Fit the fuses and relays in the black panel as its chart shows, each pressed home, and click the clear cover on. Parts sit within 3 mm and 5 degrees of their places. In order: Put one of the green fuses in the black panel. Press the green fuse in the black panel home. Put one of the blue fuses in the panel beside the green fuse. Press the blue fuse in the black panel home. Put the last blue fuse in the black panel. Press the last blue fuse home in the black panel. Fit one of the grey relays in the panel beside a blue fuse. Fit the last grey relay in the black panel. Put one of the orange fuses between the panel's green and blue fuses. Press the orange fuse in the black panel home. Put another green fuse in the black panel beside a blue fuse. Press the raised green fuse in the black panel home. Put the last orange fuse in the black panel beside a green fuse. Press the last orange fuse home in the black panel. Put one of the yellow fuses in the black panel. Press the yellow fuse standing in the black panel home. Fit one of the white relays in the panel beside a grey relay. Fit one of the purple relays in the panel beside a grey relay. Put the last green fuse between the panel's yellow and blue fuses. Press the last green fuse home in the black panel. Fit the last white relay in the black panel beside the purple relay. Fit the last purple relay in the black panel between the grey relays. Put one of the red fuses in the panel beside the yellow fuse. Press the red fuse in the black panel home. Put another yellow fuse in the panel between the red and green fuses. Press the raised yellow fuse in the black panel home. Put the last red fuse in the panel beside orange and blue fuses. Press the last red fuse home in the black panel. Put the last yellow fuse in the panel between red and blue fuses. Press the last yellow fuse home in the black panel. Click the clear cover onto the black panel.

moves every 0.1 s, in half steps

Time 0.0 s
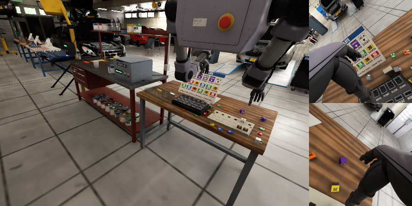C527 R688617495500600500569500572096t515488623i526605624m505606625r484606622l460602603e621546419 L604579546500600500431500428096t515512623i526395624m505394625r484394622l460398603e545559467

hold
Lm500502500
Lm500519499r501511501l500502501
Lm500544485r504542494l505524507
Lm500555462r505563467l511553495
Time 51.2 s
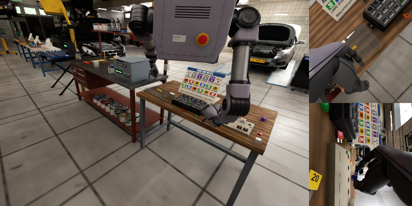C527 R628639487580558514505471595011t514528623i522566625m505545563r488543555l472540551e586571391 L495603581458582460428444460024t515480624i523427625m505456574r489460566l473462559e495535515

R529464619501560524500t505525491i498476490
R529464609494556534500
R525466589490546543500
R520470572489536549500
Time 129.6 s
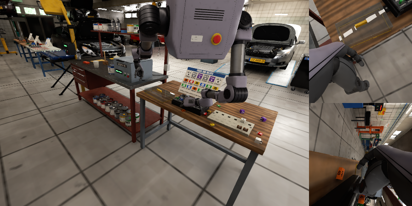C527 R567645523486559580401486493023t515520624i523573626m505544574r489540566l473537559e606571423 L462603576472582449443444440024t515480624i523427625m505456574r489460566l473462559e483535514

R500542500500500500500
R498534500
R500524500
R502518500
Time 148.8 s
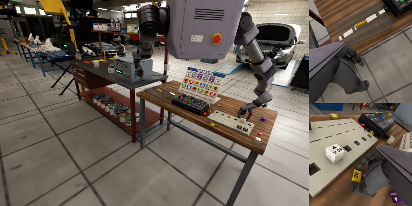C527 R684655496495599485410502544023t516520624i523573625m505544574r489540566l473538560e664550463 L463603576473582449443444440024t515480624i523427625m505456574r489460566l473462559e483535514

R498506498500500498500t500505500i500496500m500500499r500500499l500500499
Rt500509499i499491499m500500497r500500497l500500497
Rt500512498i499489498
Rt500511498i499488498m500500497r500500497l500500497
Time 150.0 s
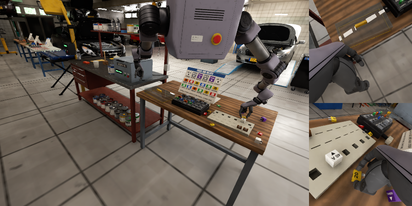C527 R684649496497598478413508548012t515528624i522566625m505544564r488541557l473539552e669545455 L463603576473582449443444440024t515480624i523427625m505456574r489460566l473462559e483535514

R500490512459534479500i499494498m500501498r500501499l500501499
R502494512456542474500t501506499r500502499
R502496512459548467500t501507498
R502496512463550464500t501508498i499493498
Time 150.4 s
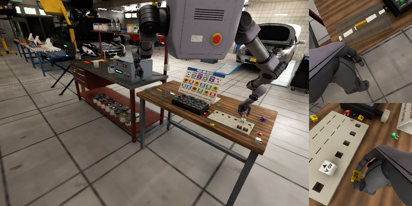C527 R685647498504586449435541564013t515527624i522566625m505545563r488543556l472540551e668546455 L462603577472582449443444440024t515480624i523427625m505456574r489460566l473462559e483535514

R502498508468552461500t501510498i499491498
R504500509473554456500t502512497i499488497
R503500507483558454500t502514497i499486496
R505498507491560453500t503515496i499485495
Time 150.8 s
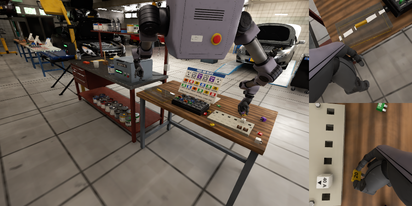C527 R686646499503573431482568571012t515528624i522566625m505545563r488543556l472540551e665550453 L462603577472582449443444440024t515480624i523427625m505456574r489460566l473462559e483535514

R507500505499558453500t503516495i499484494
R505500505509558453500t503517496i499483495
R504498501518558456500t503516496i499485495
R506498499527558460500
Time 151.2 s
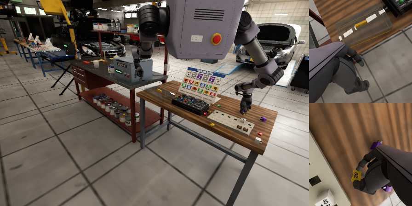C527 R687645500498576436537560570012t514528624i522566625m505545563r488543556l472540551e663552446 L462603577473582449443444440024t515480624i523427625m505456574r489460566l473462559e483535514

R506500499536554467500t503513496i499487496
R504502499541552470500t503511497i499489497
R504502497548552476500t503510498i499490498
R504502497552548484500i499491498
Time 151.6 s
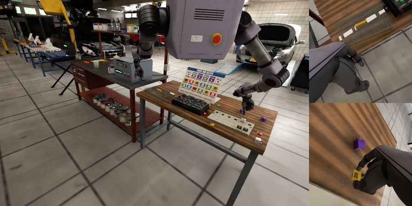C527 R688646502496593464575527560013t515528624i522566625m505545563r488543556l472540551e661550435 L462603577473582449443444440024t515480624i523427625m505456574r489460566l473462559e483535514

R506504497553542492500t502509498
R506508497555538498500t501507498i499493498
R505514495547530503500t501505499i499495499m500500501r500500501
R505518495538522505500t501504499i499496499m500500502r500499502l500500501
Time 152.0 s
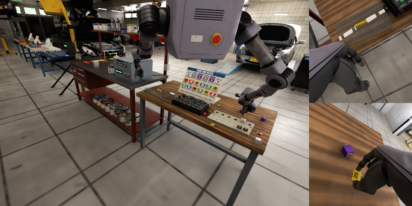C527 R689648503494600503590504543013t515527624i522566626m505545563r488543556l472540551e658549426 L462603576473582449443444440024t515480624i523427625m505456574r489460566l473462559e483535514

R504526497521512504500i500497499m500499503r500499503l500499502
R500532498509504502500m500499503r500499503l500499503
R498526502m500499503
R500516500r500499502
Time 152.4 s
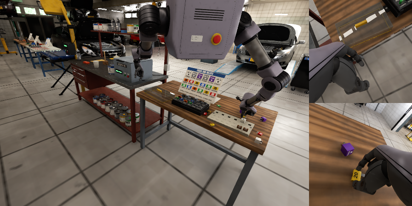C527 R689654503492599513592502538013t515527624i522567626m505544566r488542559l473539554e654554426 L462603577472582449443444440024t515480624i523427625m505456574r489460566l473462559e483535514

R502508500i499495499
Rt501505499
Rt501507499i499494499r500500499
Rt501508498i499493498m500501498r500501498l500500499
Rt501507499i499494499
Rt501502500i500498500m500500499r500500501
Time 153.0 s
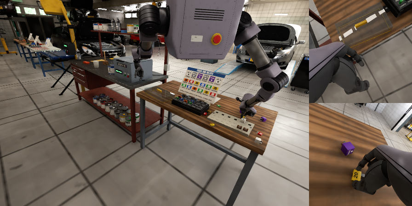C527 R689654503492599514592502538013t515527624i522566626m505544566r488542559l473539553e653554427 L462603577473582449443444440024t515480624i523427625m505456574r489460566l473462559e483535514

R500498500496500499500t500499500i500501500m500499502l500500501
R498498502484500489500m500499502
R496496509470500479500t500499500i500501500
R490498514456498472500t500499500i500501500
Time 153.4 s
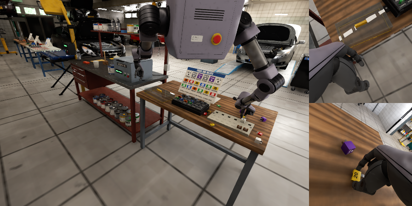C527 R689654503503600498592498538015t515525624i522568626m505543568r488541560l473539555e651557429 L462603576472582449443444440024t515480624i523427625m505456574r489460566l473462559e483535514

R490500514449498467500t500497500i500503500
R490502514442498462500t500494500i501506500m500500502r500499502l500499501
R489504514440498461500m500500504r500499504l500499503
R489506514442498462500t499495500m500500505r500499504l500499504
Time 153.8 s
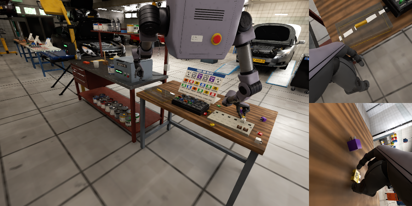C527 R688654505529586457590490542022t515521624i523574626m505543570r489540563l473538557e638569445 L462603577472582449443444440024t515480624i523427625m505456574r489460566l473462559e483535514

R488506512444498464500t500496500m500500504r500500503
R492506510451498469500r500500502l500500502
R492504510463498475500
R495506505477500484500m500500501
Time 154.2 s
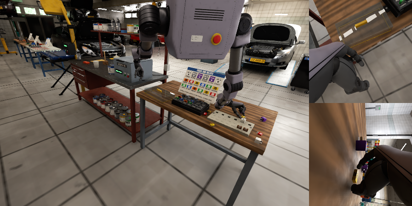C527 R687654506545560434587486547026t515518624i523574626m505543573r489540566l473538559e625574466 L462603577472582449443444440024t515480624i523427625m505456574r489460566l473462559e483535514

R498510500t500501500
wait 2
Rt502502500
Rt503502500
Ri500498500
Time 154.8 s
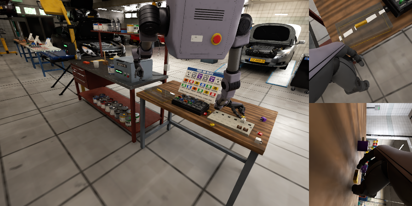C527 R687654506546558433587486547026t513518624i523574626m505543574r489540566l473538559e623574471 L462603577473582449443444440024t515480624i523427625m505456574r489460566l473462559e483535514

R500506498t502506500i499495500
Rt502509500i499491500
Rt502512500i499489500
Rt501504500i499493499
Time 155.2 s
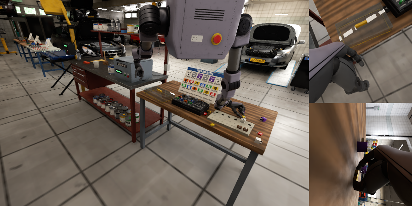C527 R688654507546558433587485547014t515527624i522569627m505543574r489540566l473538559e623573472 L463603577473582449443444440024t515480624i523427625m505456574r489460566l473462559e483535514

Rt500503500i499492499
Rt500501499i499492498
Rt501509498i499487497m500500498r500500498l500500499
Rt502515496i499481494m500500497r500500497l500500497
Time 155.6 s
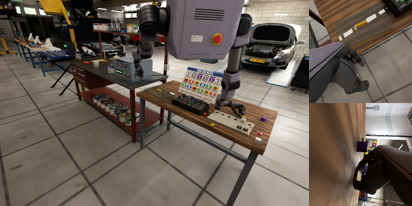C527 R688654507546558433587485547012t514528624i522567626m505543573r489540565l473538559e623573472 L463603577473582449443444440024t515480624i523427625m505456574r489460566l473462559e483535514

Rt502516495i498480493m500500497
Ri498480493m500500497r500500497l500500498
Rt503515496m500500497r500500497l500500498
Rm500500497l500500498
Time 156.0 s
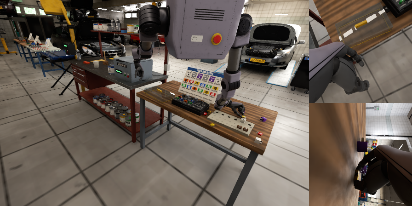C527 R688654507546558433587485547011t513529624i522567626m505543569r489540561l473538555e623573472 L463603577473582449443444440024t515480624i523427625m505456574r489460566l473462559e483535514

R495500495m500500497r500501497l500500498
R495492495
R499480496t504514496i499484495m500500497r500501497l500501498
R496468503499500504500t504509498i499490497m500500497l500501498
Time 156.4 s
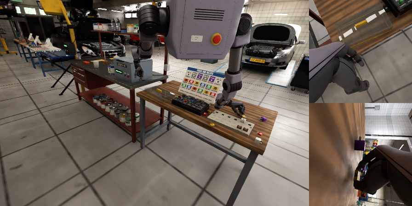C527 R687651506545558433587486547011t514528624i522566626m505543566r488541557l473538553e624574468 L462603577473582449443444440024t515480624i523427625m505456574r489460566l473462559e483535514

R464460513495502527500t503507498i499491498r500501498
R427458522490504553500t503510498i499490498m500501498l500501499
R404460529487498570500t502512497i499488497r500501499l500501499
R394464532489490581500t502514497i499486496m500501499
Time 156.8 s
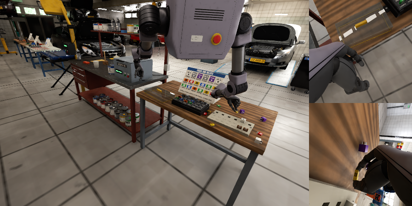C527 R670643511520567429584526548012t515527624i522566626m505544563r488542556l472540552e628574459 L462603577473582449443444440024t515480624i523427625m505456574r489460566l473462559e483535514

R394468530495480582500t502515496i498484495l500501499
R400472529501472579500t503517495i499483494
R401474527504466577500i498482494
R406476528510462573500t504517495
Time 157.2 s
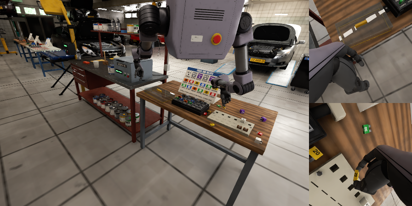C527 R647637517496573431544563564012t514528624i522565626m505545563r488543556l472540551e634571455 L462603577473582449443444440024t515480624i523427625m505456574r489460566l473462559e483535514

R405480526516458572500
R409482524519456570500
R411484523525454566500
R411484525528454564500
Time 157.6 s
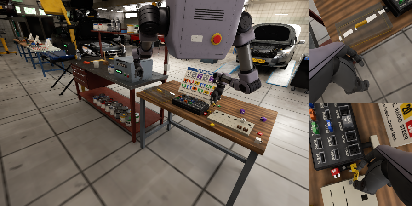C527 R626634522481577439486559579012t514528624i522565626m505545563r488543556l472540551e641568452 L462603576473582449443444440024t515480624i523427625m505456574r489460566l473462559e483535514

R415486522532454561500
R417490522534454559500
R436498518529466547500
R452502515523476534500
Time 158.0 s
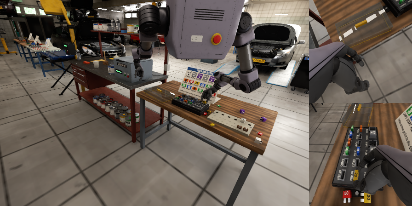C527 R610632527469580449444527578012t514528624i522565626m505545563r488543556l472540551e643567454 L462603577472582449443444440024t515480624i523427625m505456574r489460566l473462559e483535514

R477504506514488518500
R493502503
Rt504514496i499485495
Rt503509498i499490497
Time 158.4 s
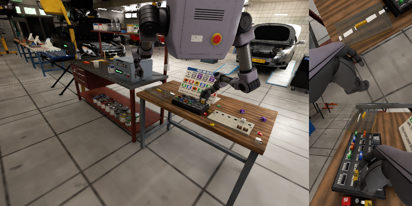C527 R608632528466581451440521577012t514527624i522565626m505545563r488543556l472540551e642568455 L462603577473582449443444440024t515480624i523427625m505456574r489460566l473462559e483535514

R500504500500502502500i499491498
R500516498503506504500t502511497i499490497
R500526498507508505500t502512497i499489497
R498520498505506503500t502511497
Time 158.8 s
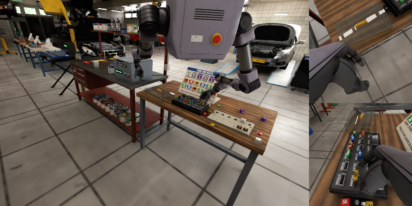C527 R607636527462581455442518580012t515527624i522566626m505545563r488543556l472540551e642568454 L462603576473582449443444440024t515480624i523427625m505456574r489460566l473462559e483535514

R498510498
R500504502
hold
R500502500
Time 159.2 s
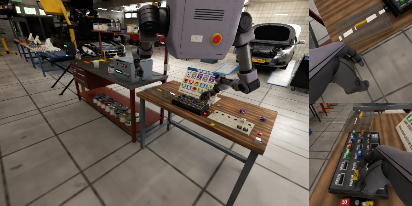C527 R607637528462581455443518580012t515527624i522566626m505545563r488543556l472540551e641568454 L462603577473582449443444440024t515480624i523427625m505456574r489460566l473462559e483535514

hold
hold
R500502500
hold
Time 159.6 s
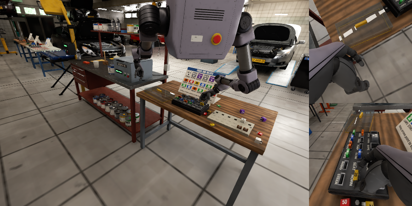C527 R607637528462581455443518580012t515527624i522566626m505545563r488543556l472540551e641568454 L462603577473582449443444440024t515480624i523427625m505456574r489460566l473462559e483535514

hold
R500500502
R499502504
R496502501502500502500
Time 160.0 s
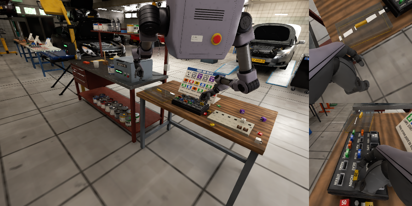C527 R607638528462581455443517580013t515527624i522565626m505545563r488543556l472540551e641568455 L462603577473582449443444440024t515480624i523427625m505456574r489460566l473462559e483535514

R495502497505500505500
R501502496507500507500t502514497i499487496
R506504499508500509500t502517496i499485495
R506506497510500510500t503520494i499482493
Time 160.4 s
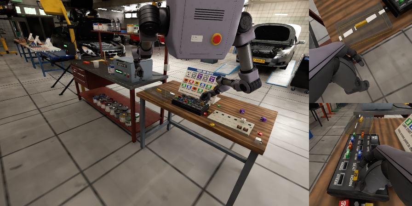C527 R608638528458581460442510581012t514527624i522565626m505545563r488543556l472540551e642567454 L463603577473582449443444440024t515480624i523427625m505456574r489460566l473462559e483535514

R505506493510500510500t503522493i498480492
R503506493507500507500t504524492i498478492
R502504498503500504500t505528490i498474490
R500504498t505529490i498473489
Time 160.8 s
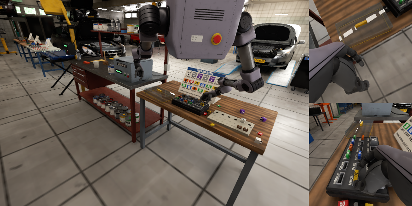C527 R608638527454581463441504581011t514528624i522565626m505545563r488543556l472540551e645566453 L463603577473582449443444440024t515480624i523427625m505456574r489460566l473462559e483535514

Rt505528490
Rt504525492i498475490
R495506497t504523492i498477491
R495508495t504521493i498479492
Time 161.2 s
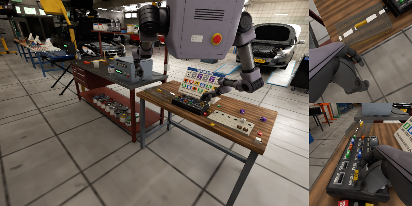C527 R608639527454581463441504581011t514528624i522565626m505545563r488543556l472540551e645566453 L463603577473582449443444440024t515480624i523427625m505456574r489460566l473462559e483535514

R495510495t504520494i498480493
R498510498t504519494i498481493
R498508498
hold
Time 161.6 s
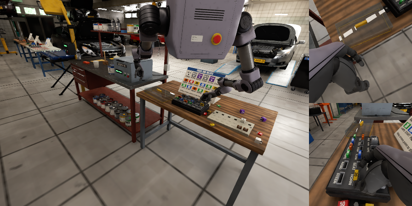C527 R608639527454581463441504581012t514528624i522565626m505545563r488543556l472540551e644567453 L463603577473582449443444440024t515480624i523427625m505456574r489460566l473462559e483535514

Rt503523493i498479492
Rt504526491i498476490
Rt503520494i498481494
Rt501507498i499494498
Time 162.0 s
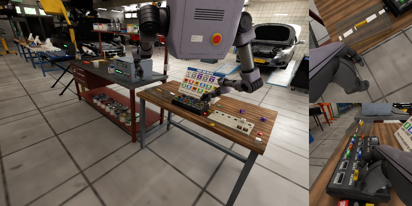C527 R608639527454581463441504581012t514528624i522565626m505545563r488543556l472540551e644567453 L463603577473582449443444440024t515480624i523427625m505456574r489460566l473462559e483535514

R497504496t500499500i500501500
R497500496
R500496498t500499500i500501500
R500482500
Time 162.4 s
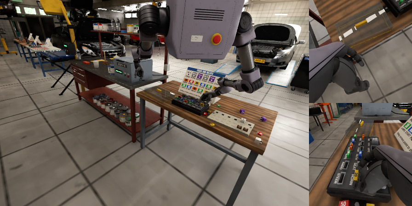C527 R608639527454581463441504581015t514525624i522567626m505545563r488543556l472540551e644566452 L462603576473582449443444440024t515480624i523427625m505456574r489460566l473462559e483535514

R500470500t500497500i500502500
R500478500t501496500i501503500
R500492500t501497500i501504500m500499504r500499503l500499503
Ri500502500m500500506r500499505l500499504
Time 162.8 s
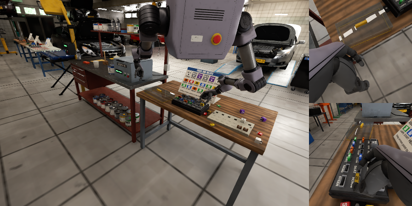C527 R608635527454581463441504581020t515522624i523571626m505544565r488542557l472540552e647565451 L462603576473582449443444440024t515480624i523427625m505456574r489460566l473462559e483535514

Rm500500506r500499505l500499504
Rt500501501i500497500m500500508r500498508l501498506
R500500498501502496500t500504501i499494500
R498500498504504491500t500508501i499491500
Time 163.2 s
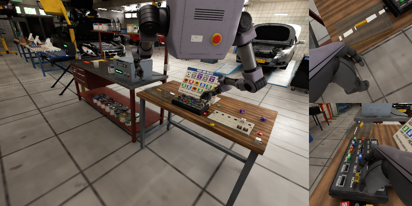C527 R608635526456582464442505582016t515524625i522567626m505544574r489540566l473538559e647565451 L462603577473582449443444440024t515480624i523427625m505456574r489460566l473462559e483535514

R497500496506506489500t500510500i499490500
R498498498508506486500t500508500
R498496498510506486500t500505499i499495499
R496496499510506486500t500501499i500497499
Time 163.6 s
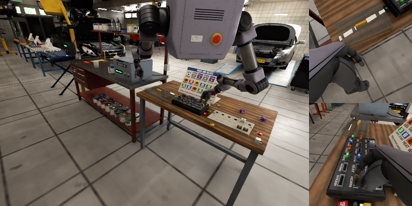C527 R607634526463588471447505584002t515534624i521557625m505544574r489540566l473537559e646565445 L462603577473582449443444440024t515480624i523427625m505456574r489460566l473462559e483535514

R495500497507506484500t501506498i500492498m500500499r500500499
R495500497507504484500t500500501i500499500m500499500r500501500
R498500498508504488500t500499500
R498500498506504491500t500506498i499495498m500500499r500500499l500500499
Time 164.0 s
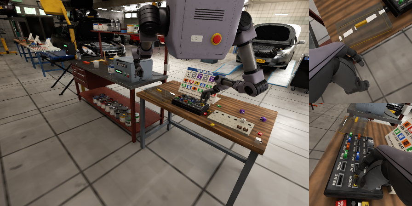C527 R607635526471593477450506587000t515535624i521555625m505543574r489541566l473537559e642566440 L462603576473582449443444440024t515480624i523427625m505456574r489460566l473462559e483535514

R500506498503502493500t500502500i500502500m500501500r500499500l500500501
R500512500i500503501l500500501
R500514502m500500501r500500501
R500518498t499499501
